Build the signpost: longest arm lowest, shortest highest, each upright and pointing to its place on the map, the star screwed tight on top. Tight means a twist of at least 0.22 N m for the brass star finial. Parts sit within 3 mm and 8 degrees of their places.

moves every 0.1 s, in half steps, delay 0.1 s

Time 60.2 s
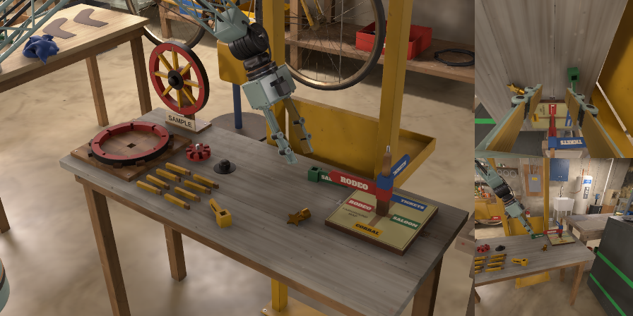C531 R534713609541586471564495577056e421559599

R523542556487474493500
R523540529495486497500
R517528506
hold
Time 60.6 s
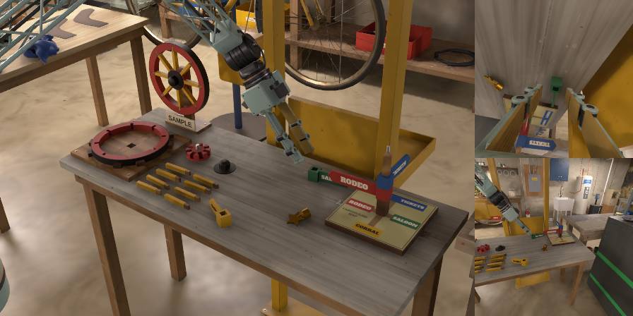C531 R538721619548583471550502586056e423568605

R502500498
hold
hold
hold
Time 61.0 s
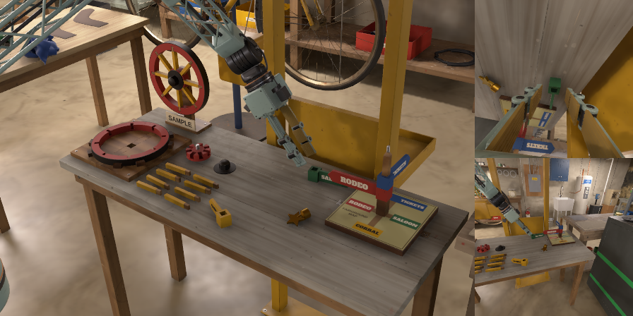C531 R539722619548583471550501587056e424568605

R511518494
R523536488
R529548486
R526542485500500498500
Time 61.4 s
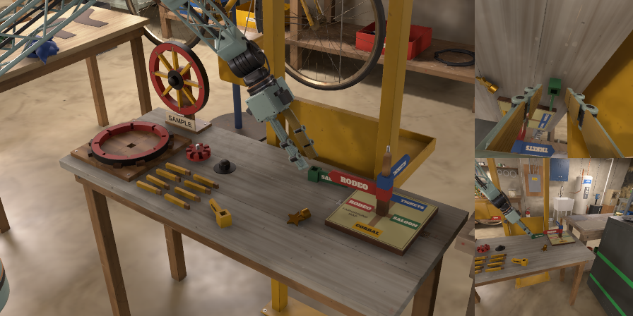C531 R541725618548583471550501586056e426571604

R520534490
R516526493
R507512495
R502504498
